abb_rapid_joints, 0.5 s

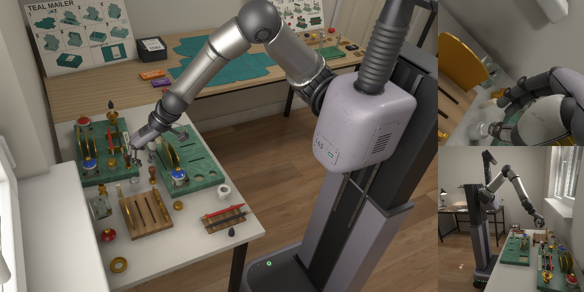R joints 139 -4 -20 111 -65 18 67, 524 -251 149, -1 -1 -100, 100 -9 -1, 16, tips 12 25 105, 20 53 105, 6 54 105, -8 34 55. Torso joints 749. Base. Camera 686 493 854, -35 -67 -65, -90 42 6
MoveAbsJ [139.0,-4.1,-20.0,111.2,-65.3,18.1,67.5], vmax, fine, tool0;
g_MoveTo 15.9;
Set_thumb [12.1,25.1,104.6];
Set_index [20.3,53.3,105.1];
Set_middle [5.5,53.9,105.1];
Set_ring [-8.3,34.0,55.4];
Set_torso [749.0];
Set_base [0.0,0.0,0.0];

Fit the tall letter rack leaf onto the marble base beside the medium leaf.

MoveAbsJ [129.0,-3.4,-9.7,93.1,-83.1,9.5,85.7], vmax, fine, tool0;
g_MoveTo 15.5;
Set_thumb [12.3,25.9,104.6];
Set_index [20.3,53.4,105.0];
Set_middle [5.5,53.4,105.0];
Set_ring [-8.3,34.2,55.2];
Set_base [-0.1,-0.1,0.0];
